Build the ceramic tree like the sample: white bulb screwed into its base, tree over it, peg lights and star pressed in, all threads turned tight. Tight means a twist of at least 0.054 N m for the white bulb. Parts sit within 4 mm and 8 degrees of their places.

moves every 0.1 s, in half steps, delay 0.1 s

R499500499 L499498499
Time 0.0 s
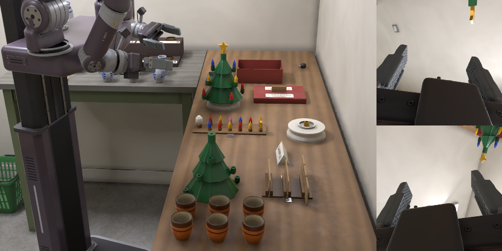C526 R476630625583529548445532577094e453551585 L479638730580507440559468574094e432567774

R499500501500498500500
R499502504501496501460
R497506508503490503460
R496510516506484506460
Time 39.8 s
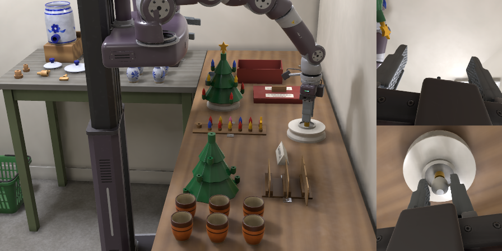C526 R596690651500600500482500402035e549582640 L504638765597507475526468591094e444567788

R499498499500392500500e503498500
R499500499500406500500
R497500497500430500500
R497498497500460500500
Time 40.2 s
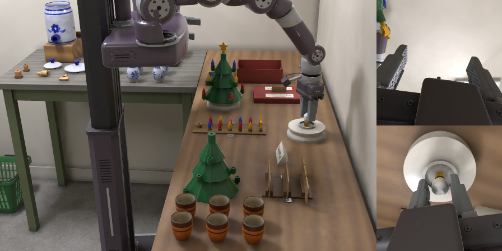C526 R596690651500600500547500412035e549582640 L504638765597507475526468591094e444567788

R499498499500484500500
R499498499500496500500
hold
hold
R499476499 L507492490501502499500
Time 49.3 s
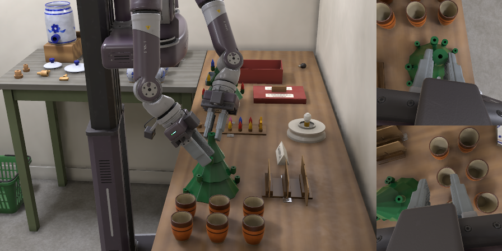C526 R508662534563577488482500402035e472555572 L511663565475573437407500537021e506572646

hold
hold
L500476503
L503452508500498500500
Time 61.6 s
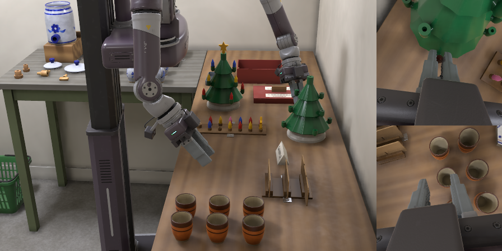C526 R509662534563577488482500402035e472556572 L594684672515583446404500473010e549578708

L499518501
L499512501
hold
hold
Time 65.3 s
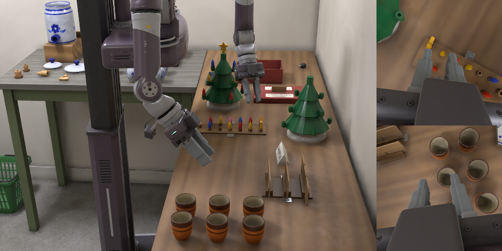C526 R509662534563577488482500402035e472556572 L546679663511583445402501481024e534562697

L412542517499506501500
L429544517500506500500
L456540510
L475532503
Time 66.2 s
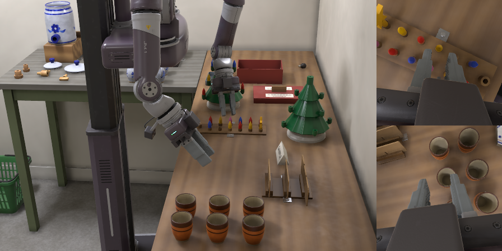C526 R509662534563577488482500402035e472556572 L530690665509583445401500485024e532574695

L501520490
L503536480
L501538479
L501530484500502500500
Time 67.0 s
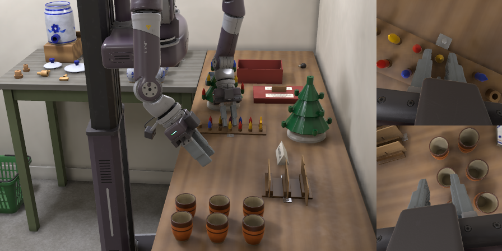C526 R509662534563577488482500402035e472555572 L531698660508583445401500486024e532582690

hold
L499500501
hold
hold
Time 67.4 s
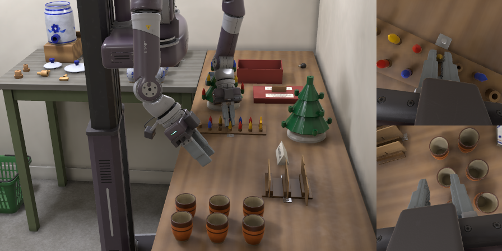C526 R508662534563577488482500402035e472556572 L531698660508583445401500486010e532582690

hold
L500476503
L506452503
L528432503
L554422503499504501500
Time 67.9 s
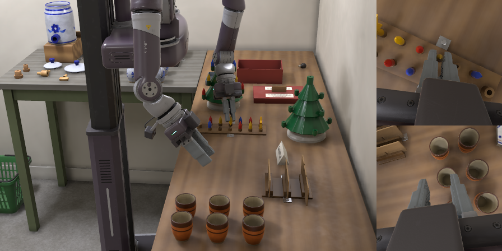C526 R508662534563577488482500402035e472556572 L533690660508583445401500486010e532574692

L576422505499506501500
L589428507500506500500
L598438509500506500500
L602446508500506500500
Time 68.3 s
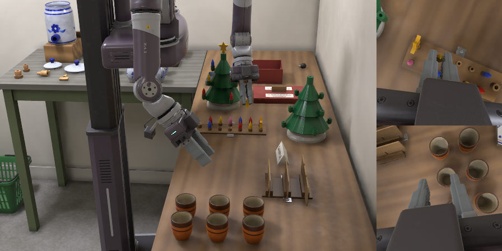C526 R509662534563577488482500402035e472556572 L551675661505583444401500490010e537560698

L602452508499504499500
L603456509499504499500
L606460509499506499500
L608468508500506500500
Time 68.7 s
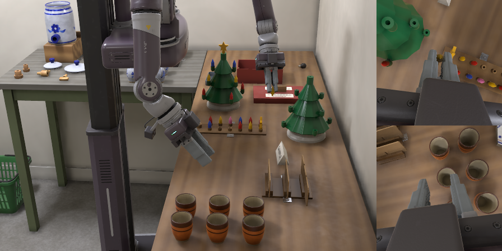C526 R509662534563577488482500402035e472556572 L573666663503583444400500494010e543556702

L608476508500504500500
L606486509500504500500
L596504508500504497500
L581520507500504497500
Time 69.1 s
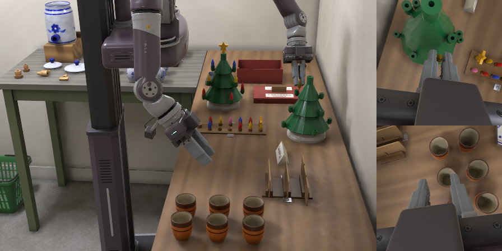C526 R509662534563577488482500402035e472556572 L595663665500583444400499498010e548566705

L548530505
L518532504499502499500
L503520500
L497508500
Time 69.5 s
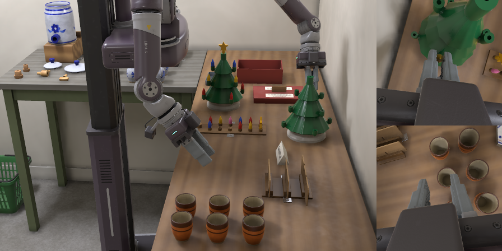C526 R509662534563577488482500402035e472556572 L603669665500583444400500500010e550576706

hold
hold
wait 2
L497506503
L497514503
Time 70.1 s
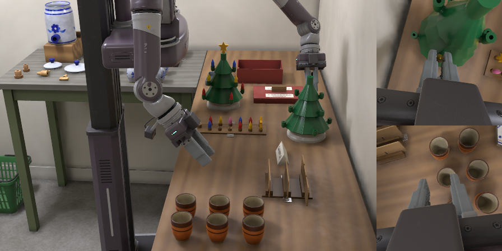C526 R509662534563577488482500402035e472556572 L602670665500583444400500500010e551578706

L497516503
L497512503
L497506503
hold
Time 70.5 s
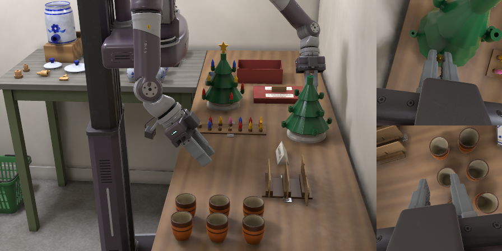C526 R509662534563577488482500402035e472556572 L602672665500583444400500500010e551580706

hold
hold
L497504500
L497508500
L499510499
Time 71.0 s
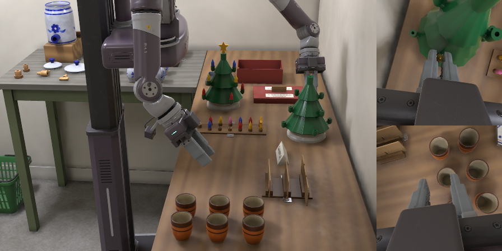C526 R509662534563577488482500402035e472556572 L602673665500583444400500500010e551581706

L499512499
L499512499
L499510499
hold
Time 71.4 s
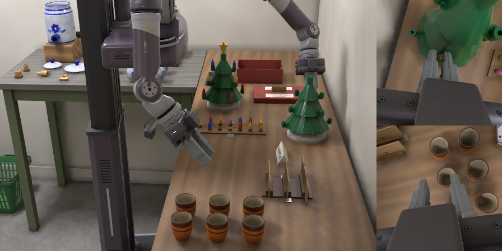C526 R508662534563577488482500402035e472556572 L602674665500583444400500500010e551582706

hold
L497504500
L499498501
hold
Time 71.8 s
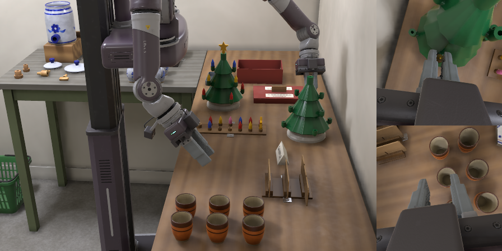C526 R508662534563577488482500402035e472556572 L602674665500583444400500500010e551582706

hold
hold
hold
hold
L496496501
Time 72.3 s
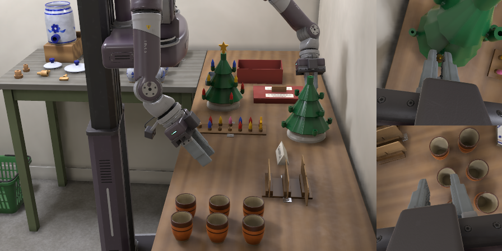C526 R509662534563577488482500402035e472556572 L602674665500583444400500500010e551582706

hold
hold
hold
L497496503500500500510
hold
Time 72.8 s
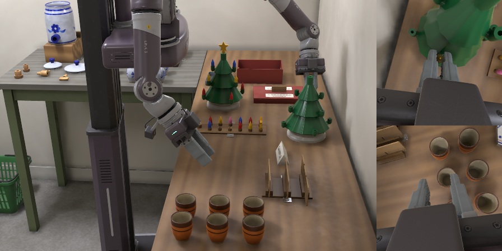C526 R509662534563577488482500402035e472556572 L602674665500583444400500500010e551581706

hold
hold
R506500511499496499500 L499490507
R520504528500492497500 L499472516
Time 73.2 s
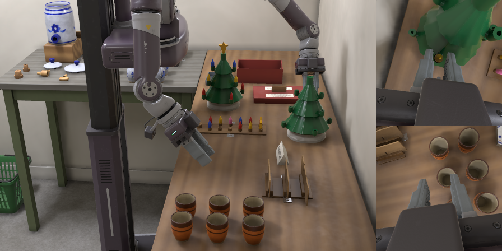C526 R509662534563577488482500402035e472556572 L602674665500583444400500500020e551580706

R538508552500484497490 L494460528499496499500
R551514576501474496500 L486458540497492500500
R558516592503466494500 L471472552496486501500
R557518599503464494500 L452494565494482500500
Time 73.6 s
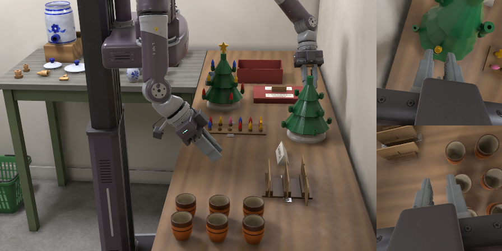C526 R518664546566575498496501400025e478557574 L600666672503582443400500495020e550569711

R554520602501464496500 L438516574494478500500
R551520604501462496500 L432530574494478500500
R549520607503462497500e547518504 L437536567494478500500
R546522610503462497500e551518503 L444536557493476499500
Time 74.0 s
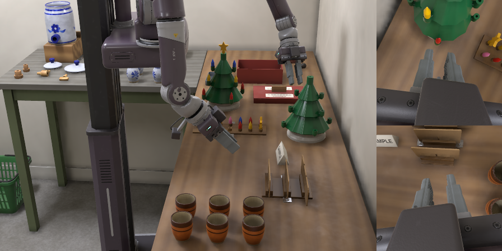C526 R529669567566573517523502403025e487560576 L588670686512579441402500480020e547565721

R541522609503462497500e554518508 L454532544493478499500
R536522612503462497500e558518512 L466524531496482499500
R532520610500462497500e562516520 L479512518499488499500
R530522612499462499500 L492504509500494500500
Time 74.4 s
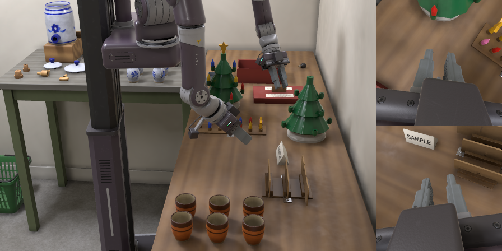C526 R537673587561572533545503411025e496563578 L580676694522577440406500466020e545567727

R526524613500462500500
R523524613499462501500e567520546
R517524613497464500500
R515524613497464500500
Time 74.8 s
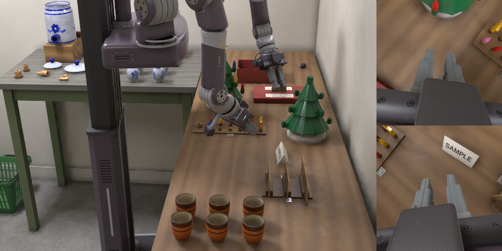C526 R543679613548573549570502429025e513568590 L579677695523577440407500464020e545567727

R510524612497462500500
R506524613496462501500
R505526606494466500500
R503526596494470500500
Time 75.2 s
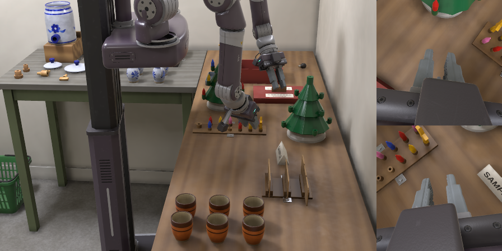C526 R545685636532575558587501450025e523573606 L579677695523577440407500464020e545567727

R500524576497476500500 L497498500
R500522551
R500516528500494500500
hold
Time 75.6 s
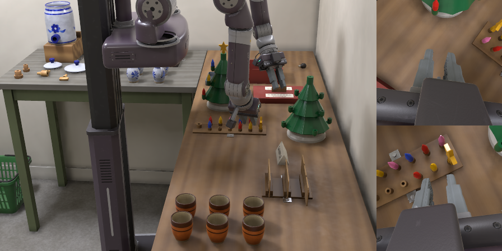C526 R546690650524577560593500463025e526577616 L579677695523577440407500464020e545567727

R499500501
hold
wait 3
R499498499 L499498499
R497498497
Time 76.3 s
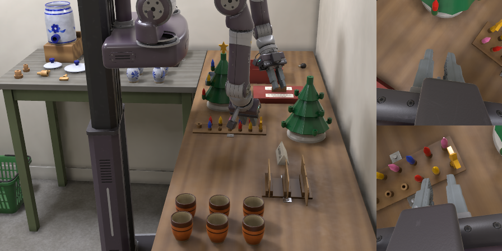C526 R546691651523577560593500464025e526577617 L579677695523577440407500464020e545567727

hold
hold
hold
R499508516
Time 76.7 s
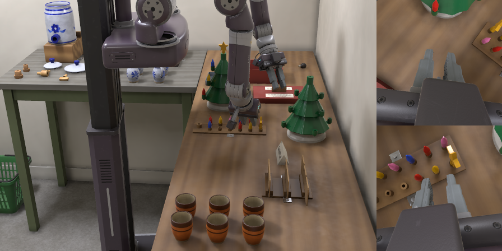C526 R546691651523577560593500464025e526577616 L579677695523577440407500464020e545567727

R500518528
R503528534
R504530533
R504526524
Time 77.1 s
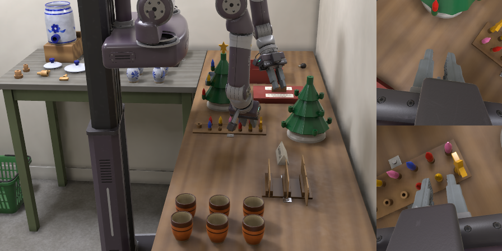C526 R547696657523577560593500464025e527583622 L579677695523577440407500464020e545567727

R503518514
R500508506
R499502501
hold
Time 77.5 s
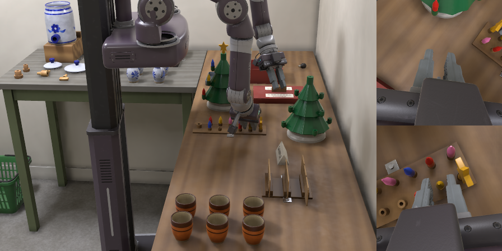C526 R547699659523577560593500464025e527586624 L579677695523577440407500464020e545567727

hold
R499498499500502500476
hold
hold
hold
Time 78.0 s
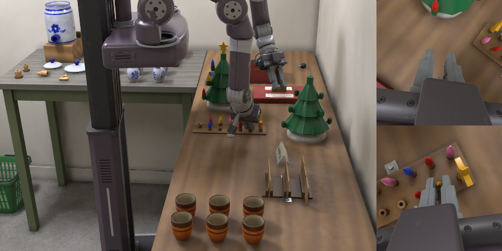C526 R547699659524577560593500463011e527586624 L579677695523577440407500464020e545567727

hold
hold
R497480500
R500458500500502500500
R508438497501512499500
